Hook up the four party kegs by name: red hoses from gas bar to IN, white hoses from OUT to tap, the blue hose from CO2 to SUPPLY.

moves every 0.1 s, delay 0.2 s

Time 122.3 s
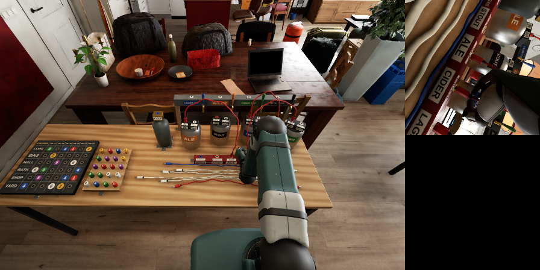C549 R566717404566537565430500572003t518534606i518559608m506544574e552605344

Rt500502500i501495500
Rt500503500i500500499
Rt501502498i501496497
R500501500t501511493i502488492m500500498
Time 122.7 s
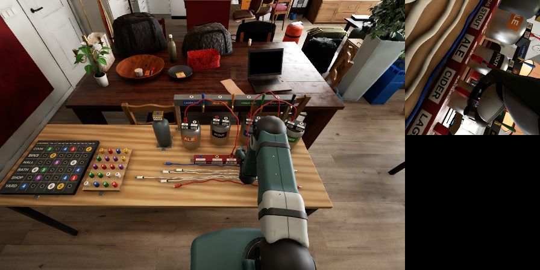C549 R566717404566537565430500572000t518536607i519555609m506544574e552605344

Rt502518488i504480487m500500497
R500503500t503521485i504479484m500500497
R500505499t503523484i504478483m500500497
R500508498m500500497
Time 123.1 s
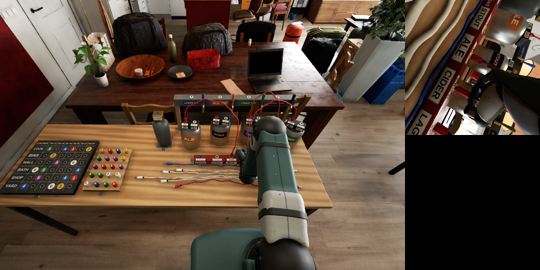C549 R566717404566537565430500572000t518537605i520554607m506544571e552606344

R500511498m500500497
R501516498m500500497
R501521498m500500497
R501518498m500500497
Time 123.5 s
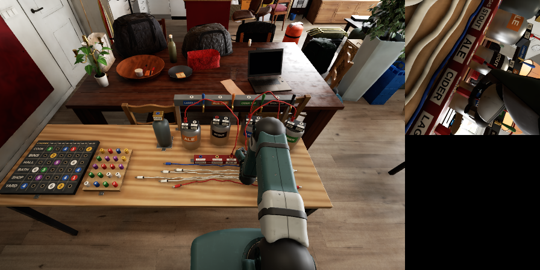C549 R566719405566536565430499572000t518538604i519554606m506544567e552608345

R499516496
R499512497i505477484m500500497
R500507498
R500506498
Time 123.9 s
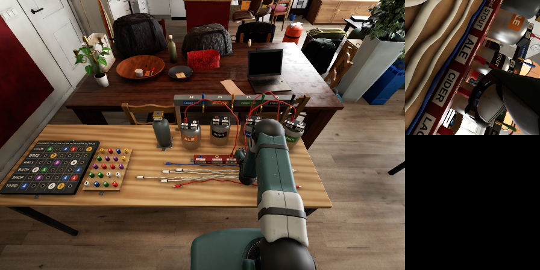C549 R566719405566537565430498572000t517538605i519554607m506544564e552608345

R500506498
hold
hold
Rt504523484i506477482m500501500
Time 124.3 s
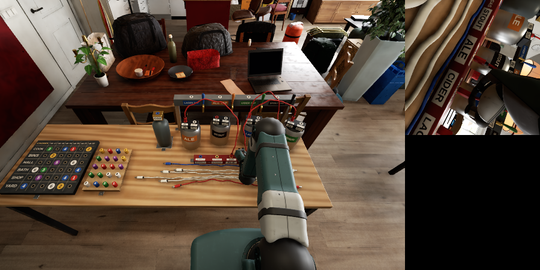C549 R566719405566537565430499572000t517538605i519554607m506544563e552608344

hold
hold
hold
R501502499
R501499498t503518489i504482487m500500502
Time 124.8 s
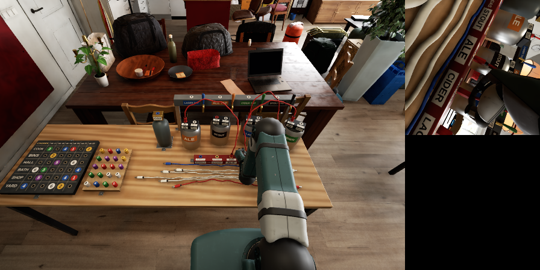C549 R566719405566537565430499571000t517538605i519554607m506545563e552608344

R499498493t501505497i501497496m500500504
R497496484500500500500t500491501i499511500m500498509
R498488470500502505500t500490500i498514500m500499505
R501479458499505509500t500487502i499512499
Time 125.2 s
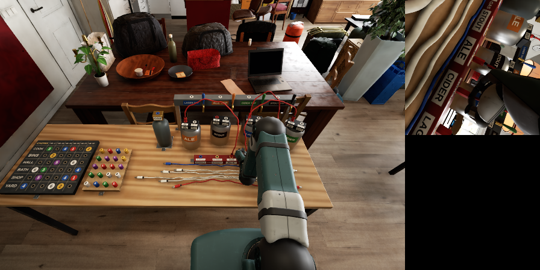C550 R565718401566538565430499571000t518538605i518558608m506544567e552606343

R503474454498507513500t500493501i499506500m500500504
R502474455497508515500t500497501i500501501
R494477459497507517500
R485483466497505518500i500499500
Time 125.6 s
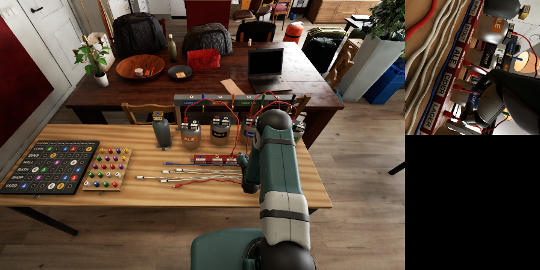C549 R565709383563551558437490577015t517526606i517569607m506543573e553593341

R473491476497503519500
R464499485496501519500
R457503490495499519500
R454505491494499519500
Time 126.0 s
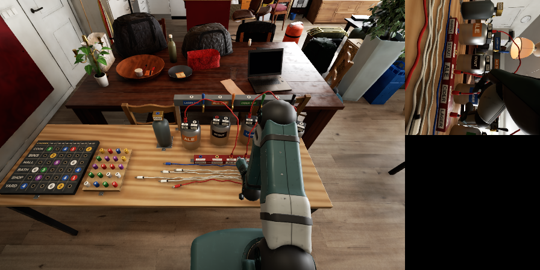C549 R552706372547571552446477581015t517526607i517568607m506543574e548585339

R453505492494499518500
R452506492493499518500
R451506493492499518500
R450506492491499518500
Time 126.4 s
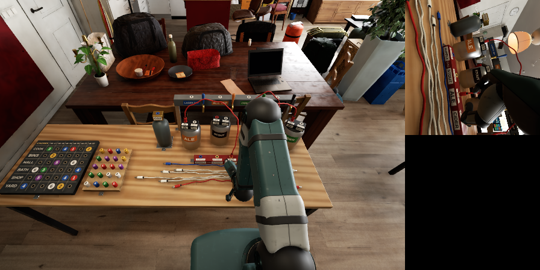C549 R535708369529584546451472582015t517526607i517568607m506543574e536583338

R449506492490500517500
R448506492490500517500
R447506492489501516500
R447507492488502516500
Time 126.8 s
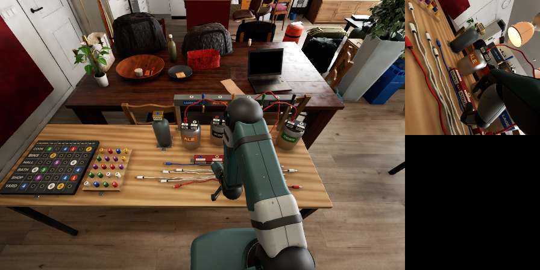C549 R514711365506594534458472586015t517526607i517568607m506543574e523581335

R446507492487502515500
R446507491487503514500
R445507492487504514500
R445508492486504513500
